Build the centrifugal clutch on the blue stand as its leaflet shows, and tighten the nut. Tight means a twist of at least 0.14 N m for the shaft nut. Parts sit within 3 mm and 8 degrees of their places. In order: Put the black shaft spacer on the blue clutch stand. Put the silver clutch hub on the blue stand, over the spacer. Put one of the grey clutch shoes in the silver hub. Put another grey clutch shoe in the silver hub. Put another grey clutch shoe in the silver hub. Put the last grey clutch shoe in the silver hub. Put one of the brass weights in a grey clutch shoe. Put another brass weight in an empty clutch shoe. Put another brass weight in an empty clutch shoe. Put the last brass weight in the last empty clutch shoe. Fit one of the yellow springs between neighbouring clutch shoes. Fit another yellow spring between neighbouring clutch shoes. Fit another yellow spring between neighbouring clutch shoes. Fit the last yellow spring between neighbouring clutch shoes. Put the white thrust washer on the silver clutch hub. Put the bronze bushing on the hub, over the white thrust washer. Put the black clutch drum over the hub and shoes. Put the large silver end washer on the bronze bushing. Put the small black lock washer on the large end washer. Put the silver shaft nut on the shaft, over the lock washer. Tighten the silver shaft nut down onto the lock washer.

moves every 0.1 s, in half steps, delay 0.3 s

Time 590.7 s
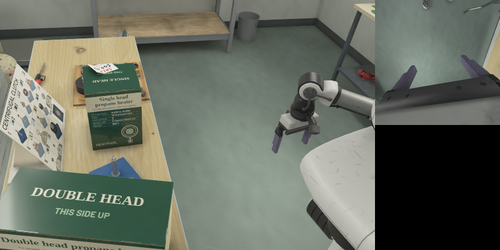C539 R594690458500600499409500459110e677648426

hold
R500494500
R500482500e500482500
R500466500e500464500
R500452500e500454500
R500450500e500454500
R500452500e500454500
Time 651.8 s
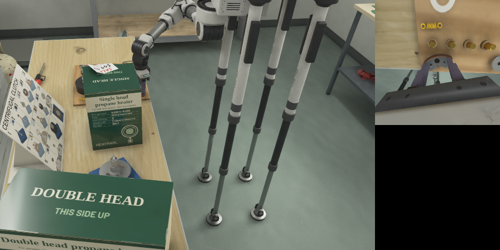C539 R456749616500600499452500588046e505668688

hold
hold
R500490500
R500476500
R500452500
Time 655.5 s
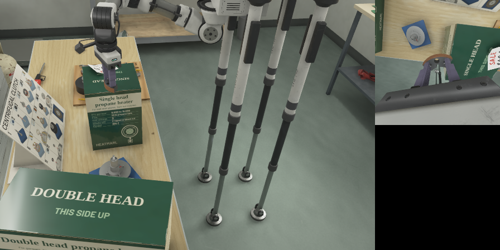C539 R441670502501600500443501582036e449624591

R492576422
R491586430500498502500
R491590434
R491596442500498502500
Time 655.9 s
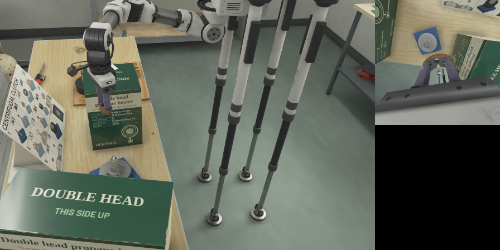C539 R439681482500600500443500582036e452631571

R493600450
R495604468498498500500
R494608482
R494604496500498502500
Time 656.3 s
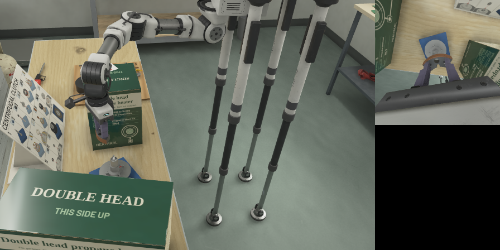C539 R438701469500600500441500581036e456642557

R498592500
R498574502
R498556502
R498538502
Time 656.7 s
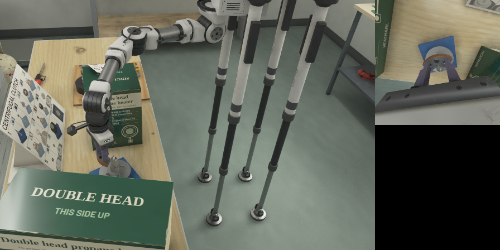C539 R438723466499600500440500580036e457654554

R500522500
R500510500
hold
hold
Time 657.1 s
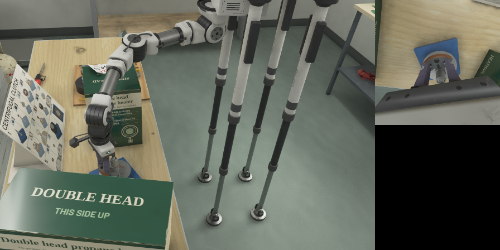C539 R437732466499600500440500580036e457659553

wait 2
R500500500
R500504500
R500510500
R498510498
R498510498
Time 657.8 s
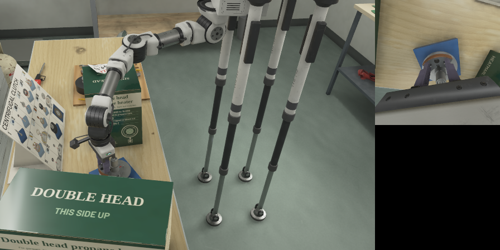C539 R437733466499600500440500580036e457659553

R500510500
R502510502500498500500
R504510502
R504514502
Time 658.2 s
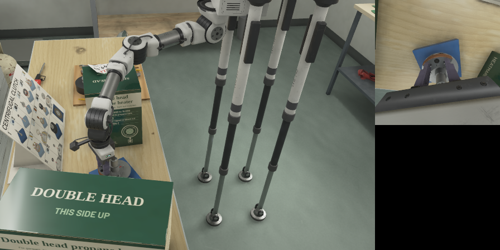C539 R437735466499600500440500580036e457660553

R504518502
R502500500
hold
R500500500500500500500
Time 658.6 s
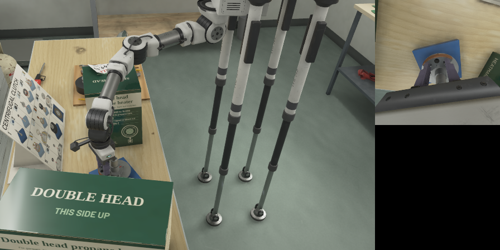C539 R437735466499600499440500580036e457661553

hold
hold
hold
R502498502
